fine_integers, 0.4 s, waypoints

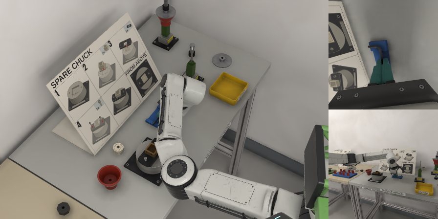R 795 -480 25, 46 -19 -87, -80 33 -50, 4. Base. Camera 614 553 1320, 11 -63 -77, -99 -17 0
79534,-47986,2451,-15450,23146,-6201,440,0,0,0

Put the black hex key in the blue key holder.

79533,-47995,1902,-15444,23145,-6200,1947,2,-7,1
